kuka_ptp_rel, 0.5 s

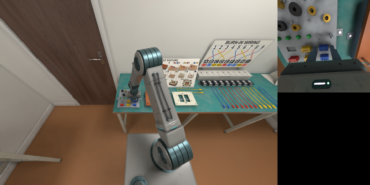R joints -21 45 1 110 -2 25 25, 500 181 833, 0 0 -100, -1 -100 0, 43. Torso joints 565. Base. Camera 0 149 1571, 63 -1 -78, -1 -100 0

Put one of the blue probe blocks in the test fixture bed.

PTP_REL {A1 0.00, A2 0.20, A3 -0.01, A4 -0.18, A5 0.00, A6 0.01, A7 -0.01}
GRIP(19.8)
